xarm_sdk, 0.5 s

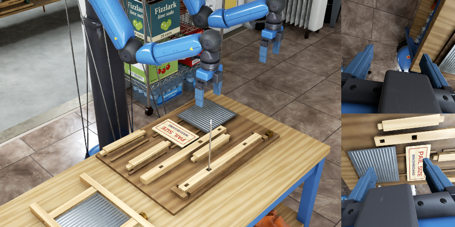R 526 -76 196, 0 0 -100, 0 -100 0, 94. L 525 351 200, 0 0 -100, 0 -100 0, 94. Base. Camera 1328 -1192 1055, -55 62 -56, 75 66 -1
right.set_servo_cartesian([525.9, -76.2, 196.2, 180.0, 0.0, 0.0])
right.set_gripper_position(850)
left.set_servo_cartesian([524.8, 351.1, 200.4, -180.0, 0.0, 0.0])
left.set_gripper_position(850)
base.move(0.0, 0.0, 0.0)

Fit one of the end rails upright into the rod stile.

right.set_servo_cartesian([532.2, -81.9, 183.4, 178.8, 1.7, 10.1])
right.set_gripper_position(488)
left.set_servo_cartesian([535.1, 321.1, 205.6, -183.2, -5.1, -7.1])
base.move(0.0, 0.1, 0.0)
